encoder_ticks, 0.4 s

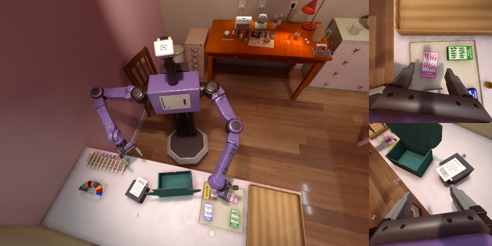R joints 71 102 95 131 84 41 -27, 444 -308 970, 51 43 -74, 64 -77 0, 94. L joints 73 29 98 58 19 101 66, 672 305 876, 21 41 -89, 89 -45 0, 76. Torso joints 777. Base. Camera 830 133 2028, -52 -7 -85, 2 100 -10
2852,3208,3126,3541,3008,2520,1737,94,2877,2372,3158,2714,2260,3198,2795,76,777,0,0,2048

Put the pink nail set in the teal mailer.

2852,3207,3126,3540,3008,2520,1736,94,2880,2342,3161,2648,2265,3194,2797,76,777,0,0,2048
